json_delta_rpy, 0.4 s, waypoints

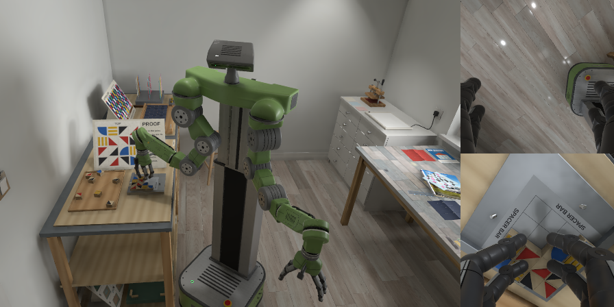R 124 -470 68, 0 0 -100, 18 98 0, 22, tips 18 -19 146, 18 19 147, -18 19 146, -18 -19 147. L 346 533 140, 0 0 -100, 0 -100 0, 126, tips 18 74 147, 18 -74 147, -18 -74 147, -18 74 147. Base. Camera 1140 672 1094, -74 -44 -50, -53 84 5

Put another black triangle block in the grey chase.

{"right": {"position": {"x": 52.2, "y": -90.5, "z": 5.4}, "rotation": {"roll": 0.0, "pitch": 0.1, "yaw": -14.3}, "thumb": {"thumb_x": 0.0, "thumb_y": -0.1, "thumb_z": 0.0}, "index": {"index_x": 0.0, "index_y": -0.1, "index_z": -0.1}, "middle": {"middle_x": 0.0, "middle_y": 0.1, "middle_z": -0.1}, "ring": {"ring_x": 0.0, "ring_y": -0.6, "ring_z": 0.0}}, "left": {"position": {"x": 0.3, "y": -1.2, "z": 0.7}, "rotation": {"roll": 0.1, "pitch": 0.0, "yaw": 0.0}}, "base": {"forward": -0.1, "left": -0.1, "turn_left": 0.0}}
